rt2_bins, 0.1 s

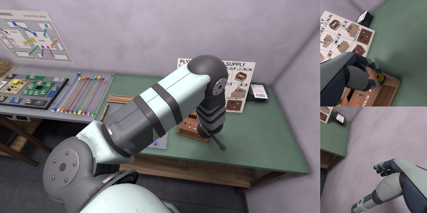R 332 -454 549, 0 0 -100, 100 0 0, 81, tips 13 -10 103, 18 89 104, 3 90 105, -11 90 102. L 531 114 96, 2 2 -100, -100 -7 -2, 0, tips 4 -31 104, 22 -49 106, 6 -37 61, -8 -35 55. Base. Head 43 52. Camera 108 50 764, 45 42 -79, 69 -73 0

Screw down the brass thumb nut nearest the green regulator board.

0 128 128 128 128 128 128 0 128 128 128 128 128 128 128 128 128 128 128 128 128 128 128 128 128 128 249 126 129 128 129 127 128 128 128 128 128 128 128 128 128 128 128 128
